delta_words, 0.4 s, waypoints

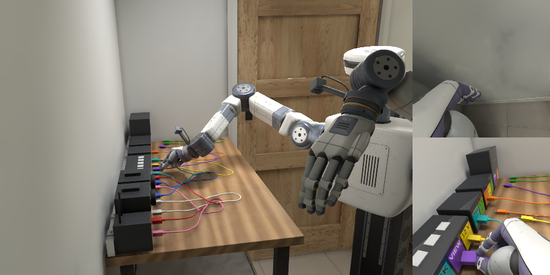R -192 513 1296, -74 67 -10, -14 0 99, 0, tips 11 45 123, 15 61 127, 7 45 63, -10 42 56, -22 41 51. L 203 271 549, 0 100 0, 77 0 64, 96, tips 15 12 123, 21 -106 124, 4 -106 125, -13 -107 122, -28 -104 102. Base. Camera 551, -1 29 96, 100 2 0

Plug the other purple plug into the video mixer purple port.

R left 1 down 1 near 3 ccw 1 tipleft 1t507518492i504473489m500500500r500500500l500500500 L left 4 down 2 near 2 tipaway 0 B500500501
